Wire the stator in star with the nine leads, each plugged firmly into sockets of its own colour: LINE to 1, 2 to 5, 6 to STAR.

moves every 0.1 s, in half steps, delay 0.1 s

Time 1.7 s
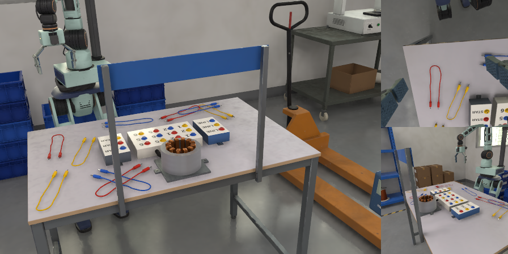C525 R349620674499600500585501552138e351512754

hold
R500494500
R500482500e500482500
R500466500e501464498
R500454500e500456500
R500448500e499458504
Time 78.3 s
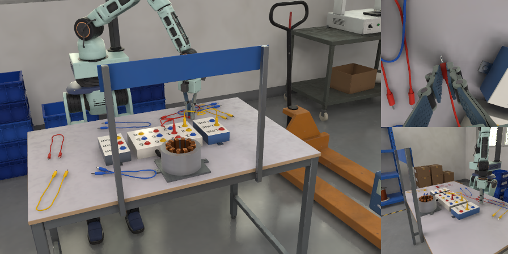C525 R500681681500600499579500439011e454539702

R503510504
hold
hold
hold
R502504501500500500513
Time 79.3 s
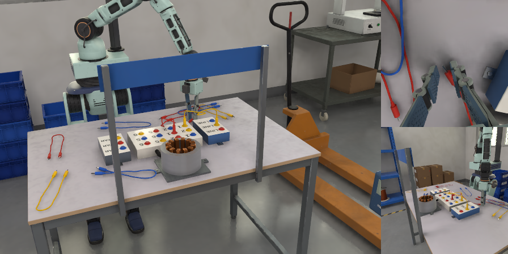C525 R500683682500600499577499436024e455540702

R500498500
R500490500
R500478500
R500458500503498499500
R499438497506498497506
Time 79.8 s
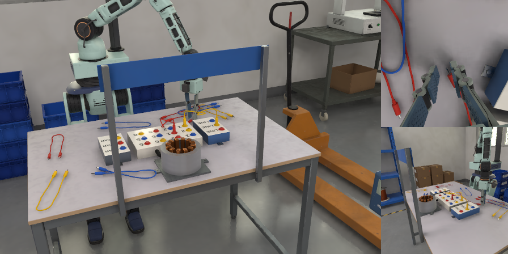C525 R500679682500600499577499436024e453536702

R497418494511500492500
R495406493517500486500
R492402489521500482500
R491408488527500478500
R490432485534500475500
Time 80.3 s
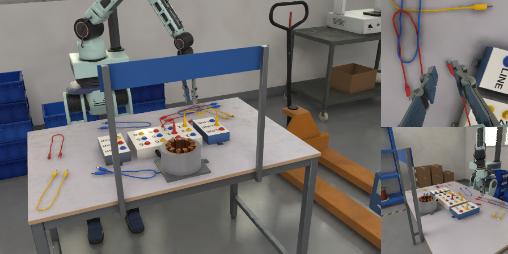C525 R498656680512598513577499437030e434519691

R491458484536500472500
R489482483539500469500e417530380
R490500481543500466500e416558369
R490518481539500469500
R492538485533500472500
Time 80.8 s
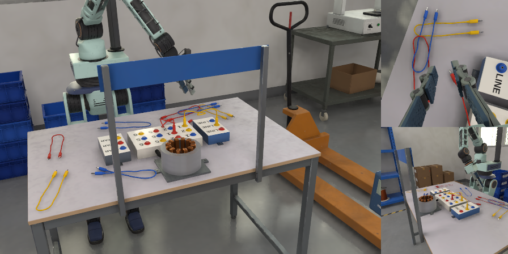C525 R495649675538581545577499437030e413528661

R496566491526500477500
R498588492517500484500
R497590496509500491500
R496580498505502496500
R498556499
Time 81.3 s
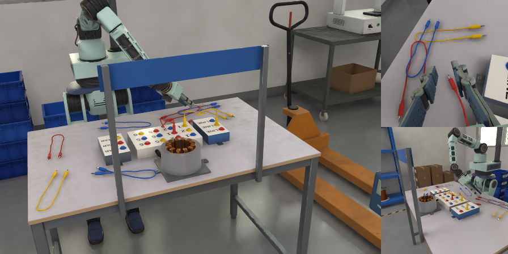C525 R494668674548565559578499437030e408555644

R499532497501500498500
R500514500500500500500
hold
hold
hold
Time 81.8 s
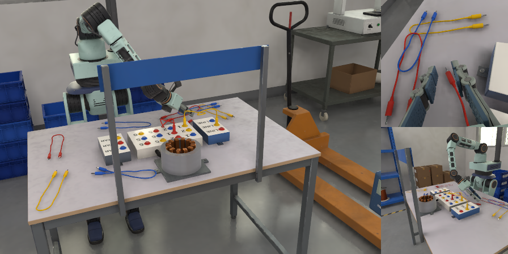C525 R494675673549564559577499437030e408559643

R503506499500492500494
R505514496500482500500
R507524495499474502500
R509528496499470502500
R508526498500478500500
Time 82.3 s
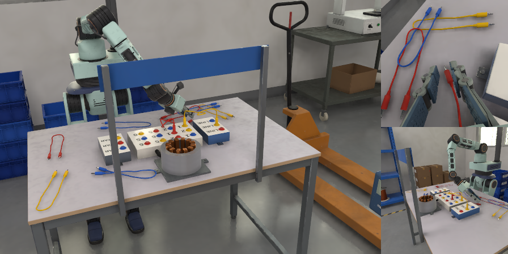C525 R495678672540565565586499449024e417565645

R503522499500488500500
R500516500
R500514500
hold
R500506500506500501476
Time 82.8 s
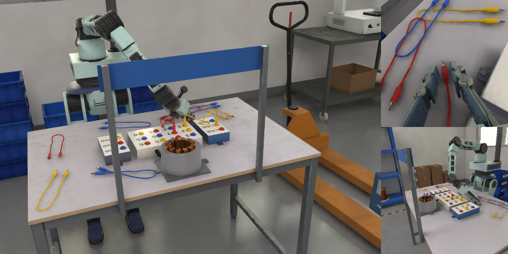C525 R496682672534566567590498456024e420568646

hold
hold
hold
hold
hold
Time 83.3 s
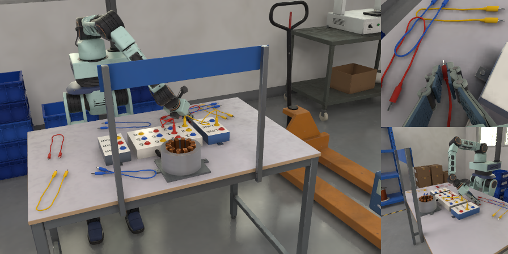C525 R496682672534566566590498456011e420568646

R497506501
R497512501
R499516502
R499516502
hold
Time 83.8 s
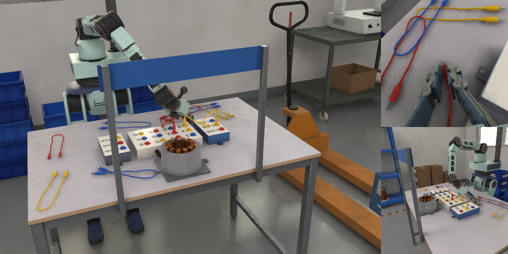C525 R496683672534567566590498456011e420568646

R499514502506500501500
hold
hold
R499504502
R499488502
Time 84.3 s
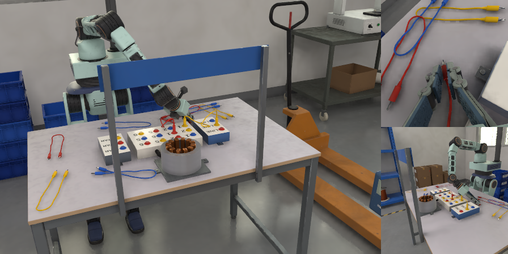C525 R496683672534567566590498456011e420568646

R499458502
R500430500
R501410498500498500500
R503398499499498502500
R503392499498498504500
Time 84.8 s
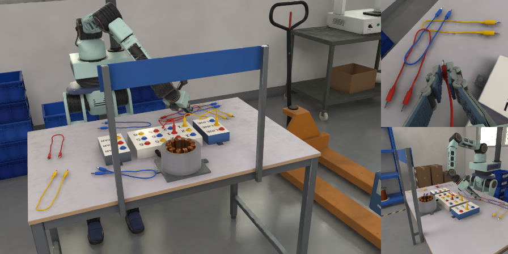C525 R496666672534566567590499456011e417553649

R504392497
R501396498497498501500e481432526
R503398495496496503500e481434531
R509414491490494506500
R519436485481490510500
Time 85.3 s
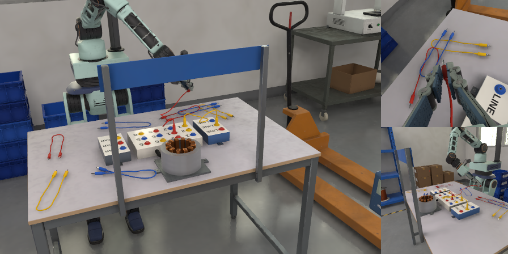C525 R496637671531569565591500458011e414533658

R528466477470486513500
R535484469460484515500
R536496467456482515500
R539498466451482515500
R539500466449482514500
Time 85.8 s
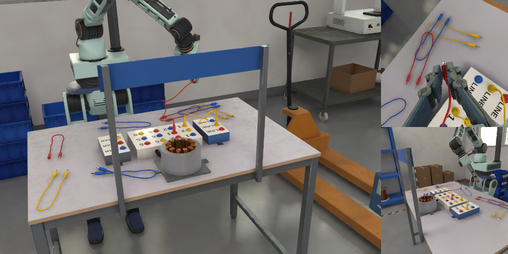C525 R505630663512590541596500471011e428528673

R536502467450482512500
R534502466452482508500
R537502465451482507500
R537502465449480507500
R534504466450480505500
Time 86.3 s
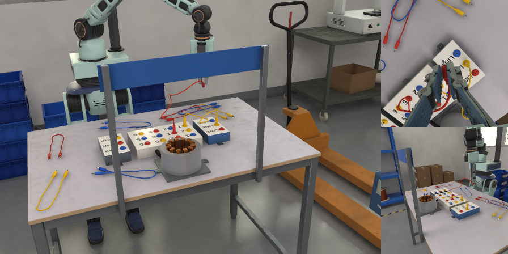C525 R515629654499600497599501488011e441528688

R531506467451482503500
R531506467450482500500
R531506467451482499500
R530510466451482499500
R525528470458484498500
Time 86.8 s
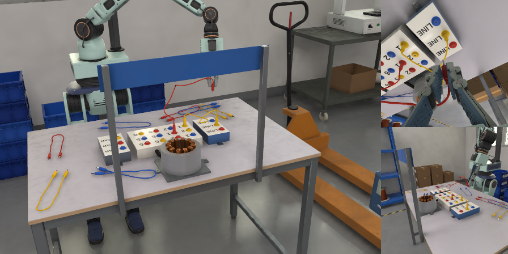C525 R524630645502588453600500505011e449530705

R519548476465486497500
R511568483477490497500
R505576491488494498500e532546517
R500562496e520536504
R499540497e512524502
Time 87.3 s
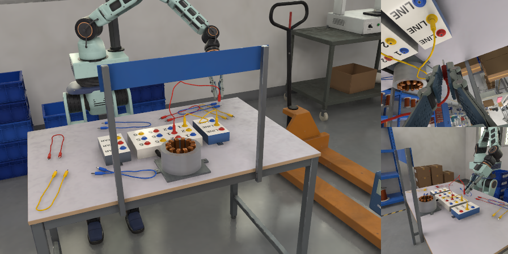C525 R529644640509575434599501514011e458540713

R499518502500500500500e506510501
R497506501e503502499
Re499500497
hold
R500500500
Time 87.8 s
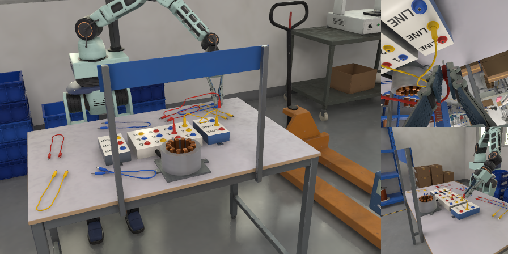C525 R528648640509575434599501514011e458542713

hold
hold
hold
hold
hold
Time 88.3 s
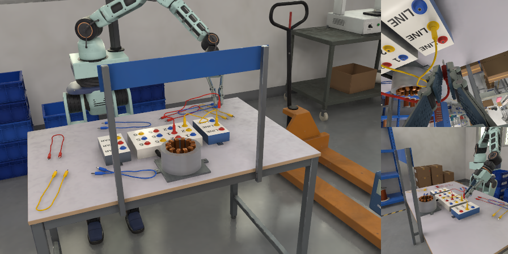C525 R528648640509575434599501514011e458542712

R506516497
R514532494499500497500
R519546490
R519550490
R509546487
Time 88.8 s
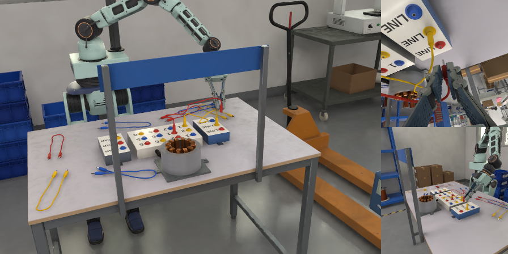C525 R532656638509574434599500514011e462550711

R500536484
R491526484
R489520487
R493514492
R497510496
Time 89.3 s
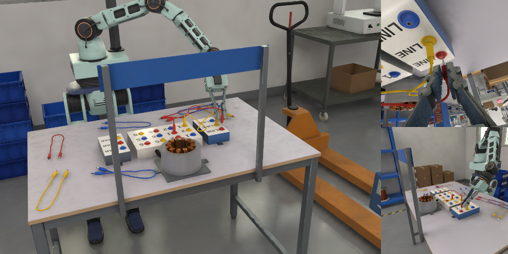C525 R531664635510574434599500514011e463555709

R500510500
R500512500
R502510501
R501508503
hold
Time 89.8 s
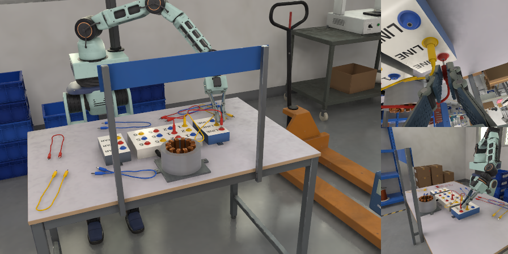C525 R531665634510574434599500514011e464556709

hold
R501500503
R501494503
R501492503
R501494503
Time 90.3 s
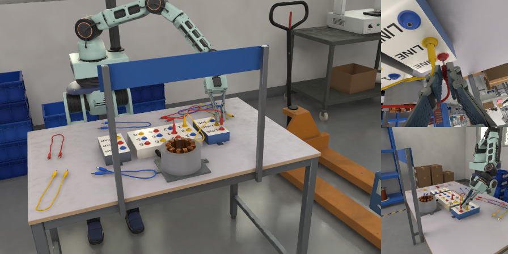C525 R531665634510574434599500514011e463555709

R500500500
R500506500
R500510500
R502510501
R501508503
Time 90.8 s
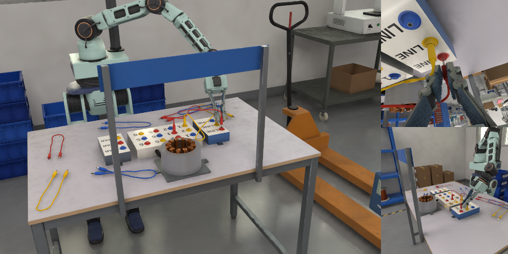C525 R530665634510574434599500514011e464556709

R501506503
hold
hold
R501512503
R501520503
R500526504
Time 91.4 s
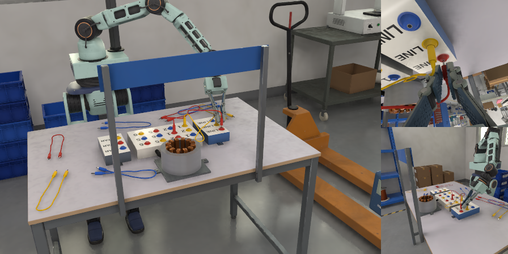C525 R531666634510574434599500515011e464557710

R499530506
R500532504
R500532504
hold
R500526504
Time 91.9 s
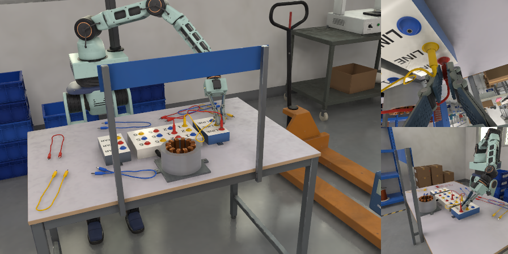C525 R531668634510573432599500515011e465559711

R500516504
R500506504
R501504503
hold
hold
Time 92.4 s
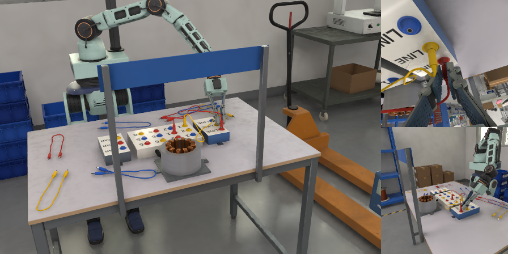C525 R531668634510574434599500515011e464558709

R500508504
R500510504
R500518504500498500500
R500524504500494500500
R498526504500484500500
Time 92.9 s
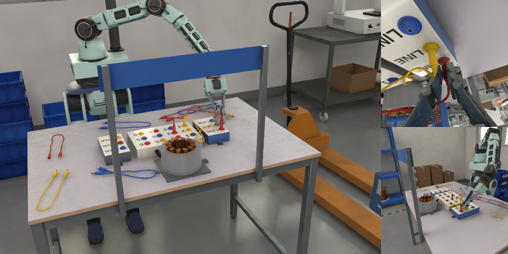C525 R530668634512573433599499517011e465558711

R495526504502476501500
R495526504504482502500
R498524504505496503500
R500526504504512502500
R503526504504520500500
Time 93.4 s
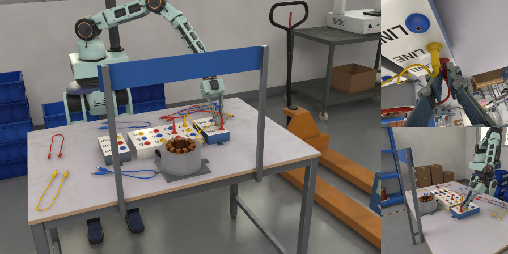C525 R530668634516573434597500524011e464557712

R500528504504508500500
R496528503504492500500
R494528503502480501500
R495524502504478502500e497490505
R495514502504484502500e496488495
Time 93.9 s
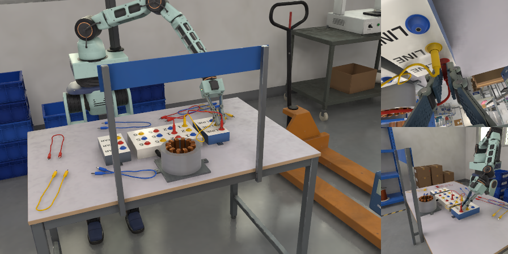C525 R530668634521573435596499529011e464556713

R496504500e496488491
R497502501e497492494
Re500498500
R498502499
hold
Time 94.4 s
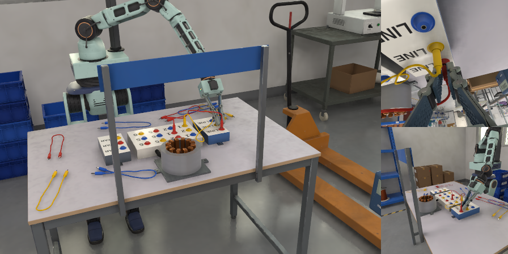C525 R530668634523574437594500533011e463553712

R498502499500498500510
R498500499500498500508
hold
hold
R495502497504500502500
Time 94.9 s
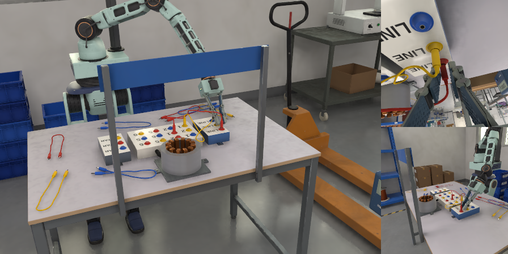C525 R530668635523574437594500534018e463553711

R496500495517500507500
R498496492531500510500
R499490488541500513500
R504486488543500514500
R504488493531498510500
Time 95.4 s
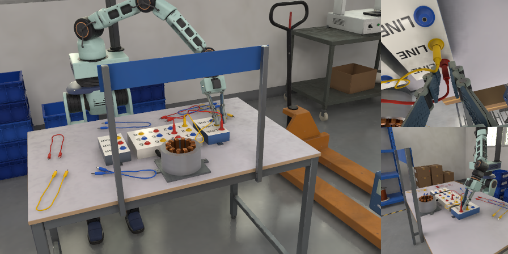C525 R530667633514590460594500533019e454551685

R502494496518498505500
hold
R500500500503500499481
hold
hold
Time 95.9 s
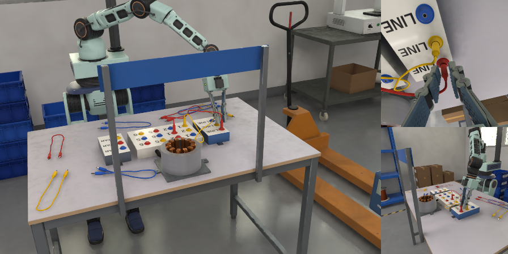C525 R530666632512594467594499534012e452553680

hold
hold
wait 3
R502504501
R503510504
R503518504
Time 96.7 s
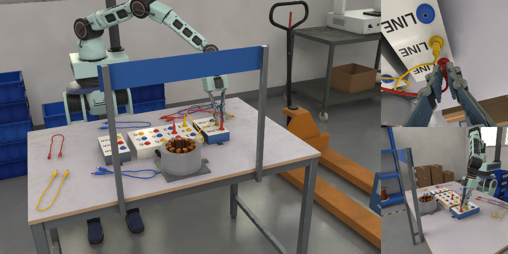C525 R530666632512594467594499534011e452553680

R503524504
hold
R502520505
R503508504
R503498504
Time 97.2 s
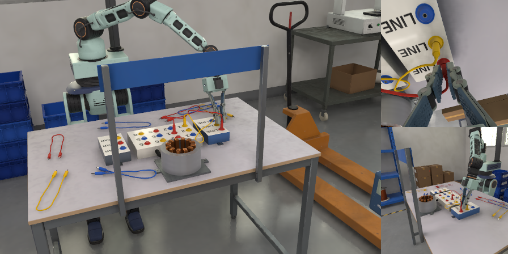C525 R530666632513593466594499533011e452553681

R503496504
hold
hold
R503502504
R503510504500498500500
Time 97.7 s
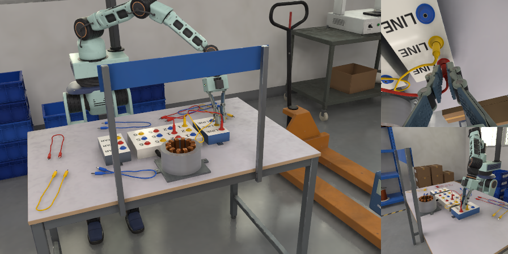C525 R530666632512594467594499534011e452554680

R502514505500490500500
R500516504500480500500
R500516504503476499500
R501516503504478502500
R503516504504496502500
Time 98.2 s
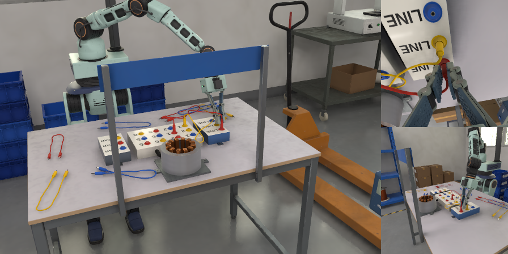C525 R530667632517593469588500547011e450552678

R504518505502518501500
R506518506502528501500
R506518506502530501500
R506518506503530499500
R506518506503528499500
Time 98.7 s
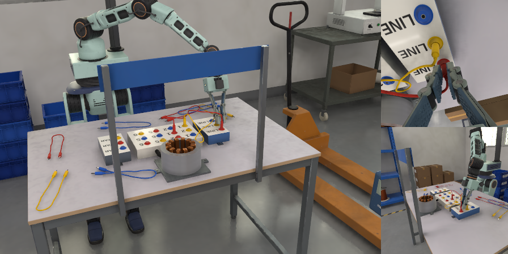C525 R530667632509593465597500525011e454556682

R504518505503512499500
R502520505503494499500
R500520504503480499500
R500516504504474502500
R501506503504482502500
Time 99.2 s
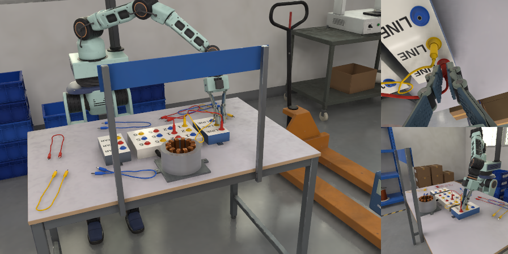C525 R530667632511593465596499528011e454555683

R503496504
R503494504502496501500
hold
hold
hold
R503498504501500498510
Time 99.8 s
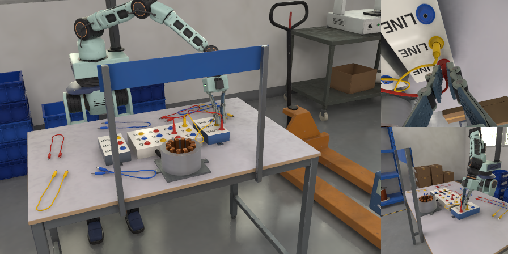C525 R530667632512594467594500534011e452554681

R503498504501500498509
hold
hold
R500500500500500500504
R499492502
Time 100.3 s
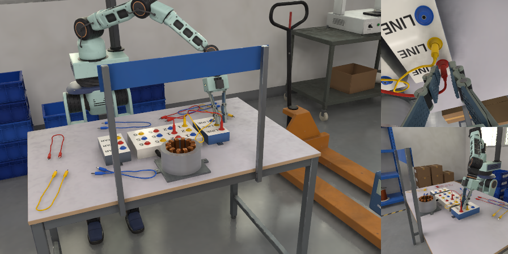C525 R531666633512594467594499534020e452553681

R497484505
R496468512
R494450515
R494432520
R492422523
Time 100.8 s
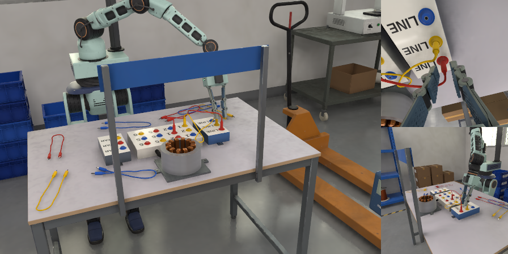C525 R529658635513594467594499534024e449544683

R487420525502498501500
R475428525505496503506e463446501
R455446521511490506500e450450482
R434470517518484509500e443456471
R417488515524480511500e438466460
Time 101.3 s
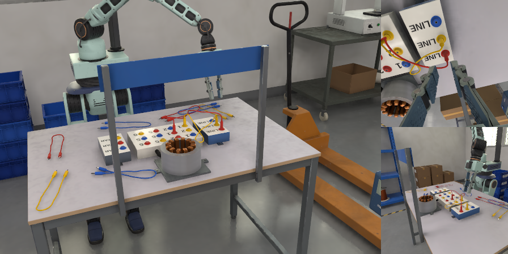C525 R521639642512596473592499539030e438529682

R408500514527478512500
R401506515528476515500
R404506514527476517500
R407506516526476519500
R405506517526474519500
